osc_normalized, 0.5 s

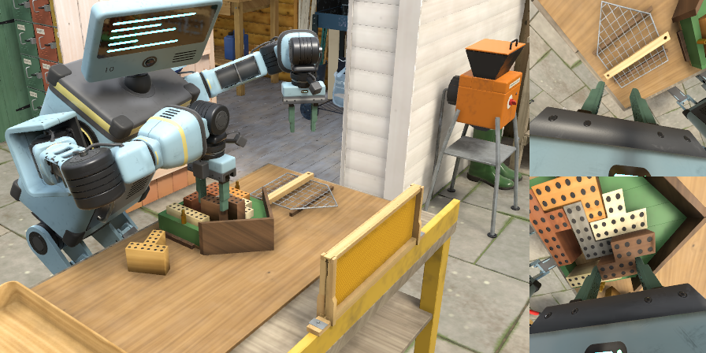R 424 -125 112, 0 0 -100, 98 -21 0, 58. L 503 222 193, 0 0 -100, -86 -52 0, 46. Base. Camera 1091 -1177 754, -41 81 -42, 90 45 -1

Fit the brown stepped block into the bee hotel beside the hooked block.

[0.011, -0.003, -0.210, 0.000, 0.000, 0.000, 0.14, 0.000, 0.000, 0.000, 0.000, 0.000, 0.000, 0.16, 0.000, 0.000, 0.000]
